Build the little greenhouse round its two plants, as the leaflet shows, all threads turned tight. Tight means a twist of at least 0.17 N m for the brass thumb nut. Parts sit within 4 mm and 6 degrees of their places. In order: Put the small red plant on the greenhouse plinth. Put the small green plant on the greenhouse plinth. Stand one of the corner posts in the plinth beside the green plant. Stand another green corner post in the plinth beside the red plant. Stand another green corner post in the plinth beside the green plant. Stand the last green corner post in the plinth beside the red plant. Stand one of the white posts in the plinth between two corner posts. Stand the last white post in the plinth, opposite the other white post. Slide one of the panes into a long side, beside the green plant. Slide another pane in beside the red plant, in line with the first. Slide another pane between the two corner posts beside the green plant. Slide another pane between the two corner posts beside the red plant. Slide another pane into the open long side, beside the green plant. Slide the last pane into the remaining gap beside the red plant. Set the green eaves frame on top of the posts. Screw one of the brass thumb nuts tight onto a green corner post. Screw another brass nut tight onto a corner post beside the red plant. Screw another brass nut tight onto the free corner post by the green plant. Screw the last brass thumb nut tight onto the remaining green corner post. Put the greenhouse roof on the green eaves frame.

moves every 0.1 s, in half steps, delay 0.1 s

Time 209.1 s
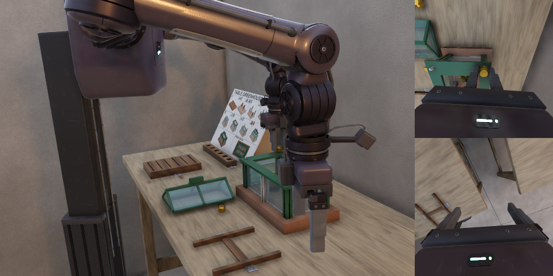C516 R540582396500600500501500400110e473485381 L558601568500600500600500509024e511501617

L496498502500616500500
L496498502500616500500
L498498501500616500500
L498498501500616500500e513478490
L496498502500614500500
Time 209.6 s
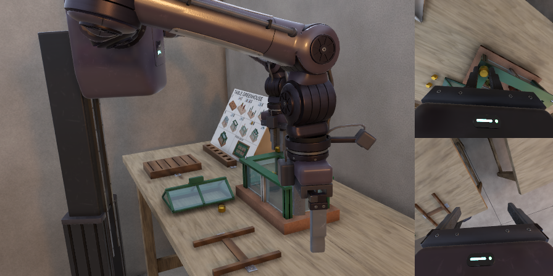C516 R540582396500600500501500400110e473485381 L558601568500600500552500415024e513496616

L496498502500616500500
L496498502500616500500
L498498501500616500500e515476484
L498498501500616500500
L499498503500614500500
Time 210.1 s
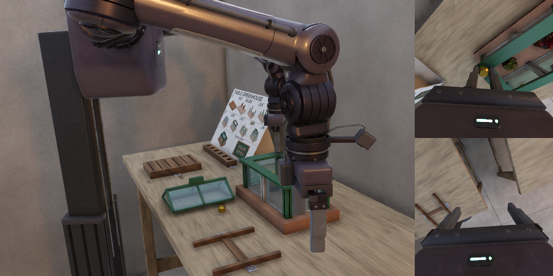C516 R540582396500600500501500400110e473484381 L558601568500600500446500416024e515490614

L496498502500614500500
Re508500503 L496498502500616500500e506494493
L499498503500616500500
L497498504500608500510
L496498502500566500500
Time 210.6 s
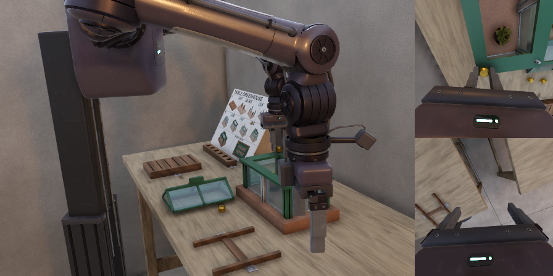C516 R540582396500600500501500400110e473484381 L558601568500600500400500509024e517486612

L498498501500522500500
hold
hold
hold
L496500502500450500500
L496500502500402500500
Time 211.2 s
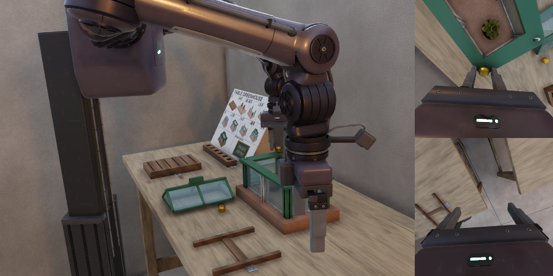C516 R540582396500600500501500400110e473484381 L558601568500600500403500523034e517487612

L497500504500386500500
L499498503500384500500
L498498501500384500500
L496500502499386498500e495518504
L497500504499386498500
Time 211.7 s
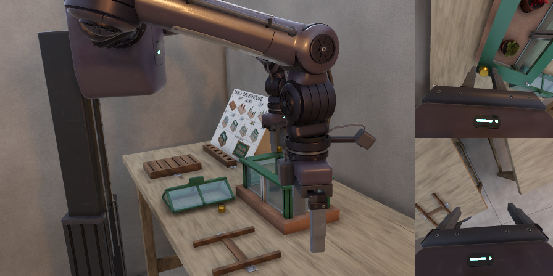C516 R540582396500600500501500400110e473484381 L558601568500600500435500424034e514493615

L498498501500384500500
L498498501500384500500
L498500501500384500500
L498500501500384500500e501512497
L496500502500386500500
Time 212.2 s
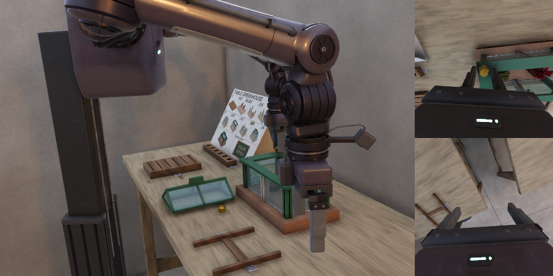C516 R540582396500600500501500400110e473484381 L558601568500600500540500408034e512498616

L498498501500386500500
L497498504500384500500
L499498503500384500500
L496500502500384500500
L498500501500384500500e497514499
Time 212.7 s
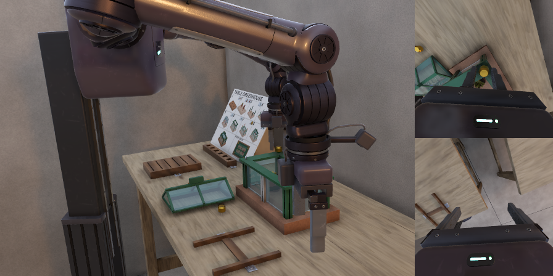C516 R540582396500600500501500400110e473484381 L558601568500600500600500495034e510504617

L498500501500384500500
L498498501500386500500
L496498502500386500500
L496500502500384500500e500512496
L496500502500384500500
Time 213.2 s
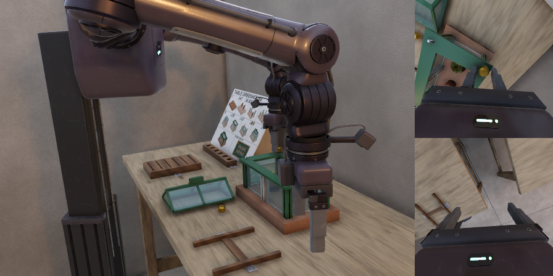C516 R540582396500600500501500400110e473484381 L558601568500600500549500587034e509508618

L498498501500384500500
L498500501500392500486
L498500501500434500500
L497498504500478500500
hold
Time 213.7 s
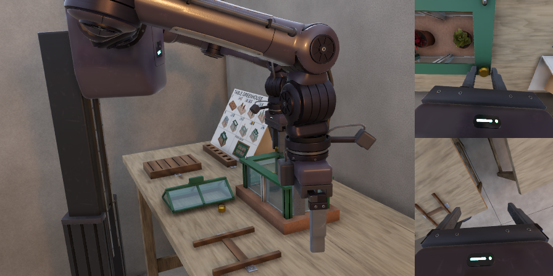C516 R540582396500600500501500400110e473484381 L558601568500600500467500594033e508511618

hold
hold
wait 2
L498500501500550500500e509490496
L498500501500598500500
L498500501500614500500
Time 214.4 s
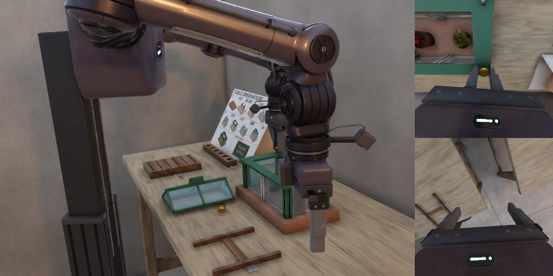C516 R540582396500600500501500400110e473484381 L558601568500600500493500600024e508509618

L498500501500616500500
L498500501500616500500e511482495
L496500502500616500500
L496500502500614500500
L496500502500616500500
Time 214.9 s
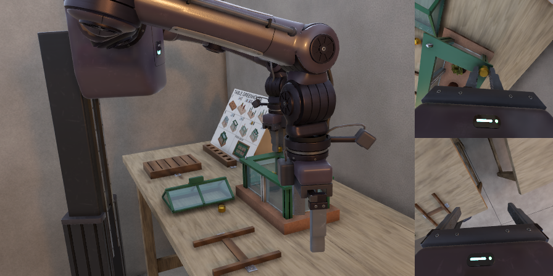C516 R540582396500600500501500400110e473484381 L558601568500600501586500551024e510505617

L498500501498616501500
L498500501500616500500e514480491
L496500502500616500500
L496498502500614500500
L496498502500614500500
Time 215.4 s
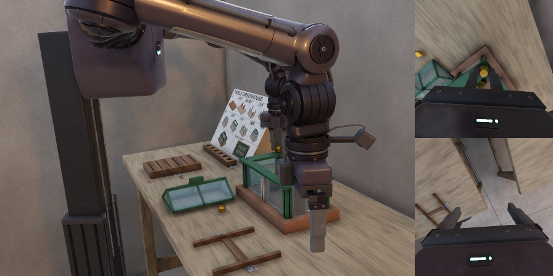C516 R540582396500600500501500400110e473484381 L558601568500600500584500446024e511500617

L498500501500616500500
L498500501500616500500e513480490
L498500501500616500500
L498498501500616500500
L496498502500616500500
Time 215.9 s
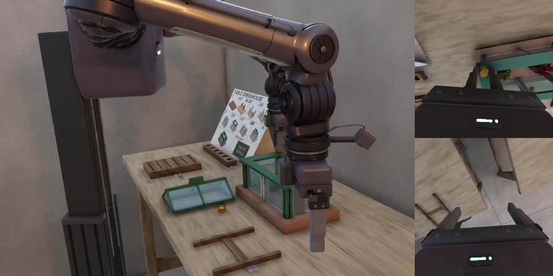C516 R540582396500600500501500400110e473484381 L558601568500600500489500401024e514495615

L496498502500616500500e512478488
L498498501500614500500
L498500501500614500500
L496500502498616501500
L496498502498616501500
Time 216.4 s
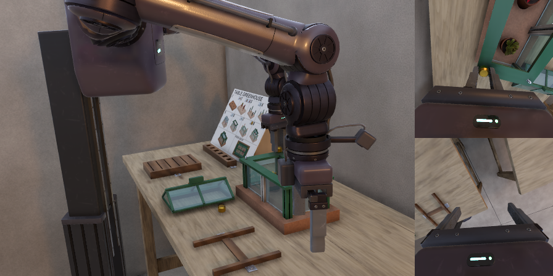C516 R540582396500600500501500400110e473484381 L558601568500600500406500466024e516490613

L497498504500608500510e512478483
L499498503500566500500
L498498501500522500500
hold
hold
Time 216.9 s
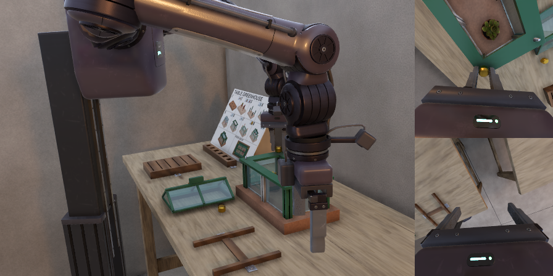C516 R540582396500600500501500400110e473485381 L558601568500600500404500528028e517486612

hold
hold
hold
L499500503500450500500
L497500504500400500500
L497500504500386500500
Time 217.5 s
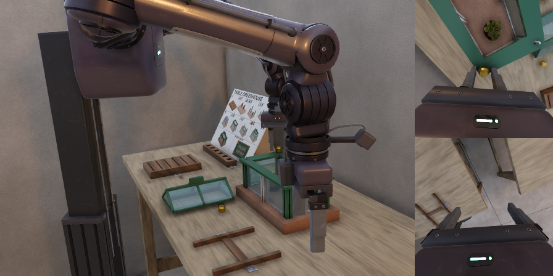C516 R540582396500600500501500400110e473484381 L558601568500600500400500502034e516489613

L496500502500386500500e497520504
L498500501500386500500
L498498501500384500500
L496498502500384500500
L497498504502384499500
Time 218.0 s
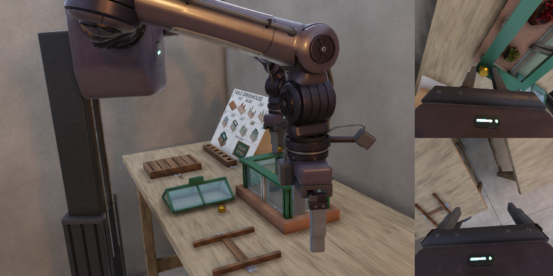C516 R540582396500600500501500400110e473484381 L557601568500600500454500411034e514495616

L498500501500384500500e496516502
L498500501499386498500
L498498501500386500500
L496500502500384500500
L498500501500384500500e497516499
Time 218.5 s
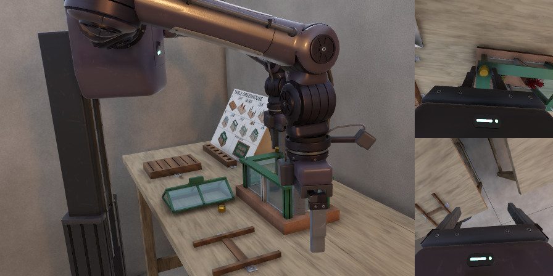C516 R540582396500600500501500400110e473484381 L558601568500600500549500413034e512499617

L499500503500386500500
L498498501500384500500
L496500502500384500500
L498498501500384500500e502514495
L496498502500384500500
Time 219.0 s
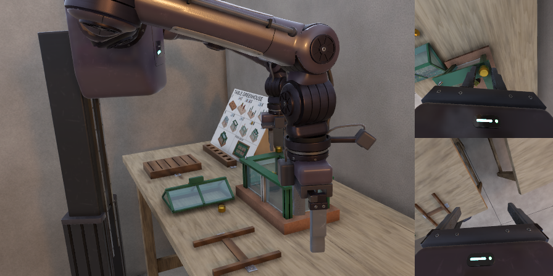C516 R540582396500600500501500400110e473484381 L558601568500600500599500517034e510504617

L498498501500386500500
L499500503500386500500
L496500502500384500500e500512496
L496500502500384500500
L498498501500384500500
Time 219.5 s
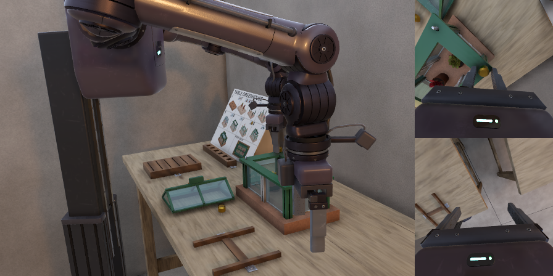C516 R540582396500600500501500400110e473484381 L558601568500600500529500596034e508508618

L498500501500392500486
L498498501500434500500
hold
L498500501499498498500
hold
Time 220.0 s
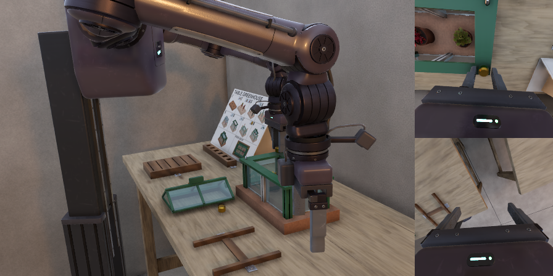C516 R540582396500600500501500400110e473484381 L558601568500600500467500594033e508511618

hold
hold
hold
L496498502500548500500
L496498502500598500500e513484494
L497498504500614500500
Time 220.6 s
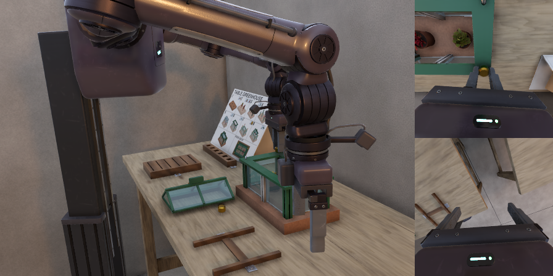C516 R540582396500600500501500400110e473484381 L558601568500600500492500600024e508509618

L499498503500616500500
L498498501500616500500
L498498501500614500500e513480494
L496498502500616500500
L496498502500616500500
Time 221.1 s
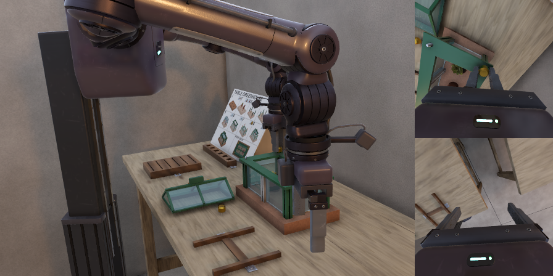C516 R540582396500600500501500400110e473484381 L558601568500600500586500552024e510504617

L498498501500616500500
L498498501500616500500
L496498502499616498500e512482492
L496498502499616498500
L498498501500616500500
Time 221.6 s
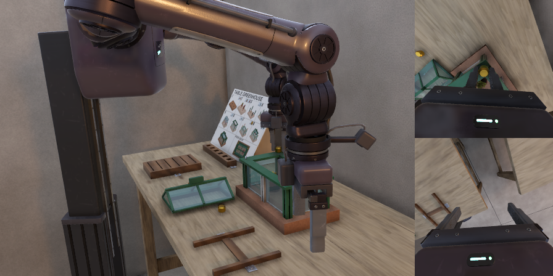C516 R540582396500600500501500400110e473484381 L558601568500600500584500446024e511500617

L498498501500614500500
L498498501500614500500
L498498501500616500500e513476490
L498498501500616500500
L496498502500616500500
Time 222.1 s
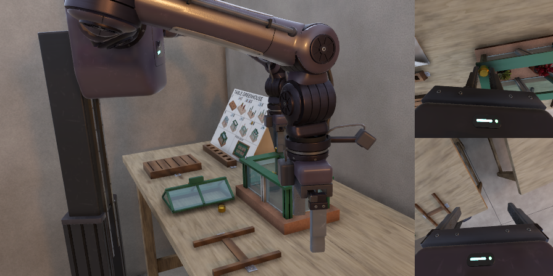C516 R540582396500600500501500400110e473484381 L558601568500600500489500401024e514495615

L496498502500616500500
L498498501498616501500
L498498501498616501500e514480487
L496498502500616500500
L496498502500616500500
